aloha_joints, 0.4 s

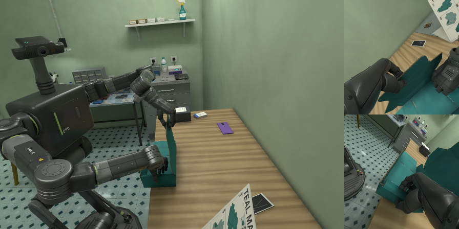R joints 81 21 -94 73 119 -60 -67, 473 2 907, 0 3 -100, -30 95 3, 34, tips 16 24 124, 21 73 125, 4 73 124, -12 72 121, -27 72 109. L joints 103 37 -89 109 64 -85 77, 505 121 1101, 2 0 -100, -100 -9 -2, 0, tips 16 -41 124, 21 -53 126, 5 -51 123, -13 -47 121, -28 -50 110. Torso joints 332. Base. Camera 805 -613 1548, -32 84 -44, 95 31 -8
[1.789, 0.653, -1.559, 1.903, 1.114, -1.491, 1.346, 0.00, 0.016, -0.041, 0.124, 0.021, -0.053, 0.126, 0.005, -0.051, 0.123, -0.013, -0.047, 0.121, -0.028, -0.050, 0.110, 1.408, 0.373, -1.641, 1.277, 2.068, -1.051, -1.174, 0.36, 0.016, 0.024, 0.124, 0.021, 0.073, 0.125, 0.004, 0.073, 0.124, -0.012, 0.072, 0.121, -0.027, 0.072, 0.109, 0.332, 0.000, 0.000, 0.000]

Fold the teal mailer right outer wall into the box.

[1.785, 0.664, -1.562, 1.965, 1.069, -1.498, 1.399, 0.00, 0.020, -0.077, 0.102, 0.019, -0.028, 0.113, 0.005, -0.043, 0.119, -0.012, -0.043, 0.119, -0.028, -0.050, 0.110, 1.408, 0.372, -1.641, 1.276, 2.068, -1.051, -1.174, 0.33, 0.016, 0.026, 0.124, 0.021, 0.073, 0.125, 0.005, 0.073, 0.124, -0.012, 0.072, 0.121, -0.027, 0.072, 0.109, 0.332, 0.000, 0.000, 0.000]
